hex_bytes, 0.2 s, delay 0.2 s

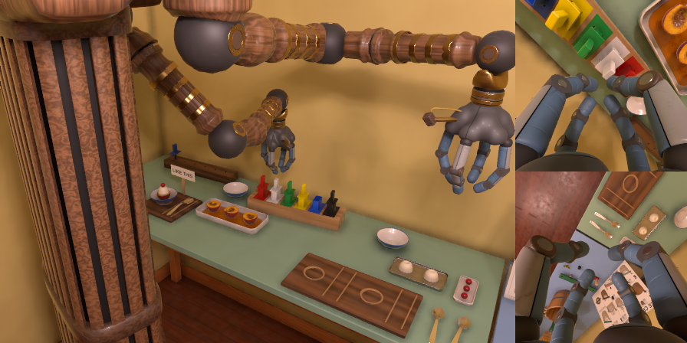R 471 428 856, 0 100 0, 72 0 70, 55, tips 0 -37 179, 27 0 179, 0 37 179, -27 0 179. L 88 713 1531, 5 99 11, -42 12 -90, 30, tips 0 24 179, 20 0 179, 1 -25 179, -20 0 179. Base. Camera 898, 0 43 90, 100 -1 0

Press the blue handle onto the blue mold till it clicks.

800800800800800800B7B8008008008008008008008008008008008005AB76E7D57EA80A811D8D800800800800800800800800800800800800800800800
